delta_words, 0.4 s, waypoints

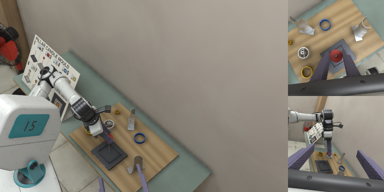R -23 962 503, -25 10 96, 93 -24 27, 128. L -89 1127 777, 37 92 13, 32 0 -95, 37. Camera 1291, 5 74 68, 100 -6 0

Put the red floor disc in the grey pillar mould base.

R right 0 L down 72 tipaway 0 close 6
